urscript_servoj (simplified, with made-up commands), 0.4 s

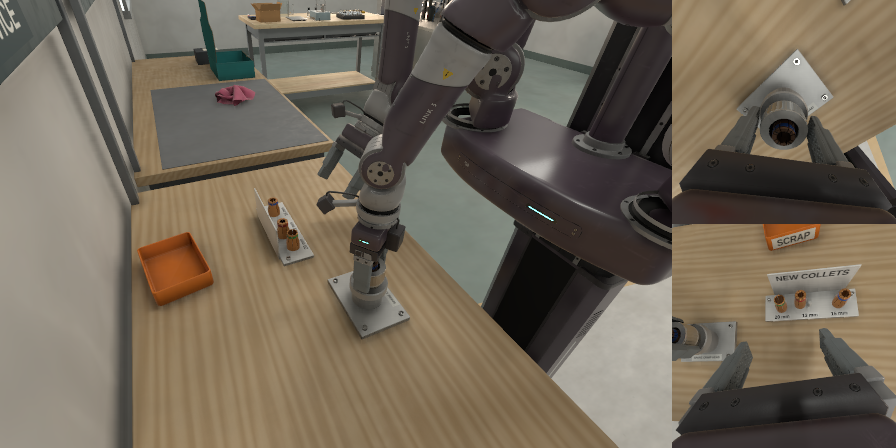R joints 37 -7 66 120 134 36 1, 329 -275 142, 59 9 -80, 14 -99 -1, 94. L joints -39 30 41 84 0 24 167, 359 -56 83, 0 0 -100, -79 -62 0, 66. Torso joints 842. Base. Camera 610 321 539, -34 -71 -61, -91 41 2
right: servoj([0.6501, -0.1151, 1.1603, 2.0932, 2.3409, 0.6345, 0.0107])
right: rq_move(0)
left: servoj([-0.6850, 0.5280, 0.7215, 1.4716, 0.0041, 0.4132, 2.9163])
left: rq_move(77)
set_torso([0.842])
set_base([0.000, 0.000, 0.0000])

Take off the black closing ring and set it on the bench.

left: servoj([-0.6840, 0.5279, 0.7229, 1.4736, 0.0015, 0.4094, 2.7172])
set_base([0.000, 0.000, -0.0001])
